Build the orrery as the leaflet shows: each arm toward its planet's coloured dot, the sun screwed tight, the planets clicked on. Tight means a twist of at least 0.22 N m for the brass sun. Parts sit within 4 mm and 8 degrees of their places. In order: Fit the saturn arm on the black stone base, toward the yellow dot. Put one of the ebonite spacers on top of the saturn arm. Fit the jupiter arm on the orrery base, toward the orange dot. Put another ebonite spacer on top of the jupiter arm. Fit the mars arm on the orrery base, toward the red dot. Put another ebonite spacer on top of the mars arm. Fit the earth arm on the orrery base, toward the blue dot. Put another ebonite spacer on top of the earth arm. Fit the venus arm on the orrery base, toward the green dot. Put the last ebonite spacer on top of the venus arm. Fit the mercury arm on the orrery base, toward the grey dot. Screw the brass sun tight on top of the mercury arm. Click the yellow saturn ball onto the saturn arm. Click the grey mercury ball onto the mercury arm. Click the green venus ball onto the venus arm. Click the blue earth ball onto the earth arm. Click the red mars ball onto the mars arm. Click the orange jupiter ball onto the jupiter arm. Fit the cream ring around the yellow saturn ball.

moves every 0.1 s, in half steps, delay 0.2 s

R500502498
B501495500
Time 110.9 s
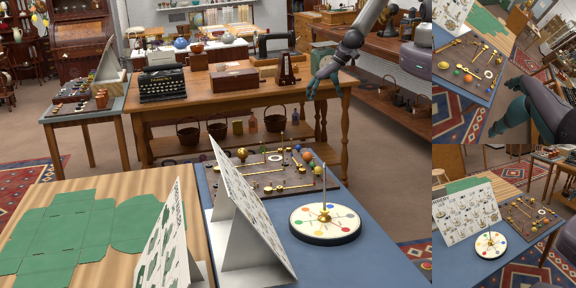C521 R598625674500600500400500496096t515488623i521606624m504606625r487607622l472604602e672500671

B504483500
B508468500
B510458501
B509459501
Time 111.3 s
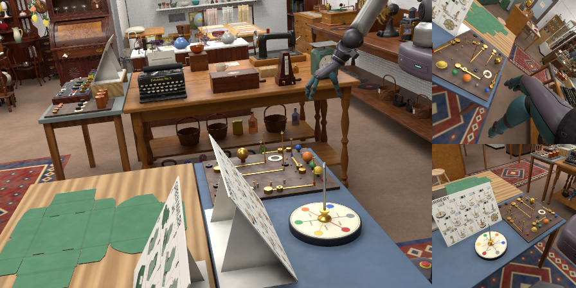C521 R597625679500600500400500496096t515488623i521606624m504606625r487607622l472604602e670500677

R500502500 B507470501
hold
hold
hold
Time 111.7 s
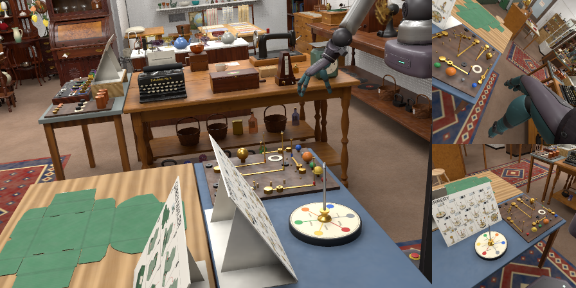C521 R593626694500600499400500495096t515488623i521606624m504606625r487607622l472604602e666500690

hold
hold
hold
hold
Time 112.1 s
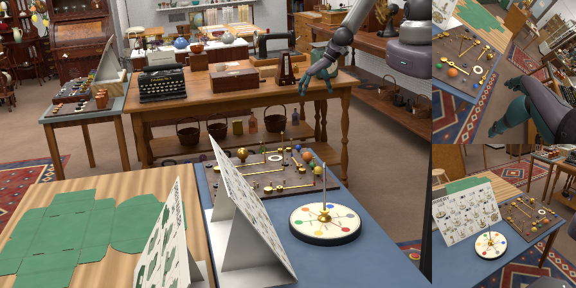C521 R593625692500600500400500496096t515488623i521606624m504606625r487607622l472604602e666500689

hold
hold
Rm500498500
Ri498500500m500481499r500489501l500498501
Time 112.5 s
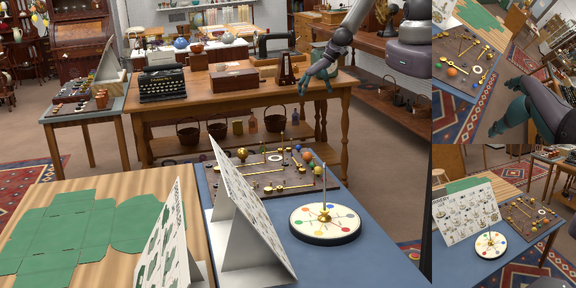C521 R593625692500600500400500495096t515488623i521606624m504606625r487607622l472604602e666500689

Ri496500500m500456485r500458494l502476507
Ri495500500m502444462r502436467l506446496
Rm502458456r503448447l507438468
Ri498500500m502481468r502475456l504462454
Rl502488462
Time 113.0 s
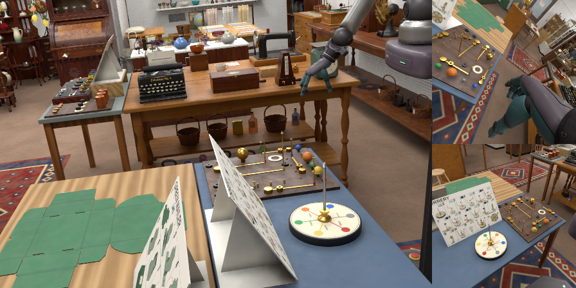C521 R593625692500600500400500496076t515488623i517605624m505553600r488551604l476564606e666500689

Rm500499494l500500484
Rt500501500i500499500m500500495r500501495l501500494
R484502503498498502500t500512501i500489501
R461502511496496506500t500514501i500488501
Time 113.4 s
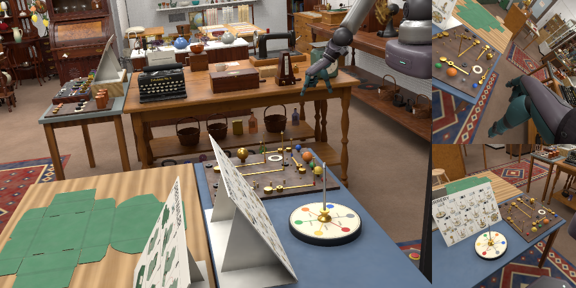C521 R593625692500600500400500496072t515488623i516605624m506543577r490539570l478539561e666500689

R427500519495492510500t500515501i500485501
R395498525491488515500t500513500i500486500
R373496523489484517500t500513500i500487500
R361492518487480517500t500513500i500488500
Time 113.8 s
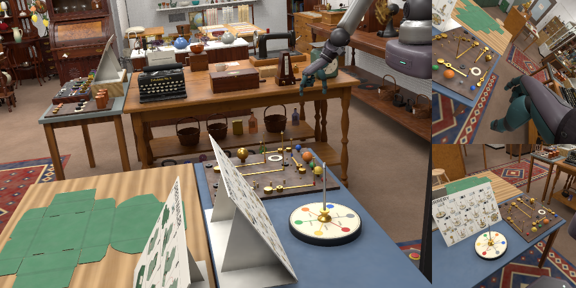C521 R586625694497600498400497493049t515503624i516590625m506543574r490540566l479539559e659501690

R358488506485476517500t500507500i500497500
R357484494485474515500t500511499i500489499m500500499r500501498l500500499e385532488
R358480480485470511500t500502500i500495500m500500501r500501500l500500501e384532482
R361476467487468509500t500502500l500500501e386532474
